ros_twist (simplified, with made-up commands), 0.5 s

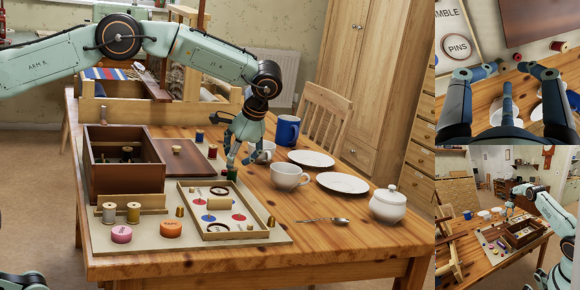R 605 -136 78, 0 37 -93, 76 60 24, 41, tips 0 -28 147, 24 14 147, -24 14 147. Base. Camera -51 -1200 524, 47 83 -31, 88 -45 12

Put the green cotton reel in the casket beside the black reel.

twist: {linear: {x: 0.003, y: 0.001, z: -0.034}, angular: {x: 0.00, y: 0.00, z: 0.00}}
gripper: {position: 0.041}
thumb: {thumb_x: 0.000, thumb_y: 0.000, thumb_z: 0.000}
index: {index_x: 0.000, index_y: 0.000, index_z: 0.000}
middle: {middle_x: 0.000, middle_y: 0.000, middle_z: 0.000}
cmd_vel: {linear: {x: 0.000, y: 0.000}, angular: {z: 0.000}}
